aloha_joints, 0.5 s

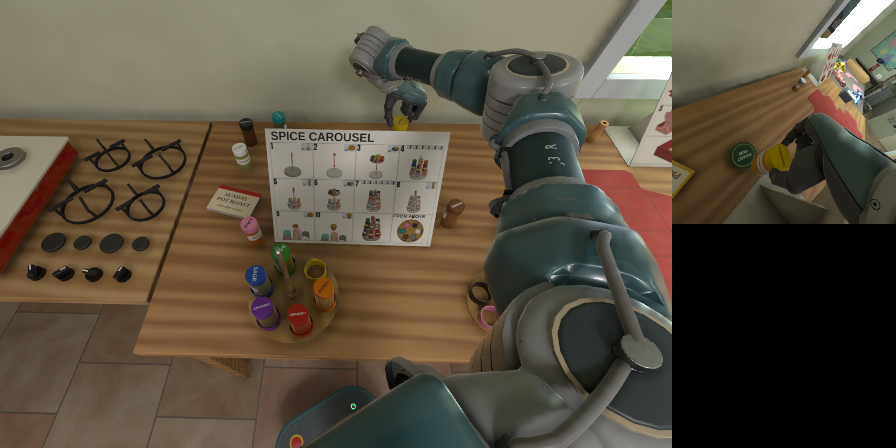R joints 81 49 -97 57 -123 89 -66, 600 -496 219, 1 0 -100, -18 -98 -1, 23, tips 16 20 124, 15 71 125, 7 45 63, -10 43 56, -22 42 50. Torso joints 815. Base. Head -29 57. Camera 109 -43 743, 47 -25 -84, -48 -88 -1
[1.413, 0.854, -1.690, 0.998, -2.138, 1.552, -1.150, 0.24, 0.016, 0.020, 0.124, 0.015, 0.071, 0.125, 0.007, 0.045, 0.063, -0.010, 0.043, 0.056, -0.022, 0.042, 0.050, 0.815, 0.000, 0.000, 0.000, -0.500, 1.001]

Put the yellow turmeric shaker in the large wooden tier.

[1.414, 0.864, -1.690, 1.008, -2.139, 1.551, -1.150, 0.08, 0.016, 0.039, 0.120, 0.017, 0.053, 0.120, 0.007, 0.045, 0.063, -0.010, 0.043, 0.056, -0.021, 0.042, 0.050, 0.815, 0.003, 0.002, 0.003, -0.499, 1.000]
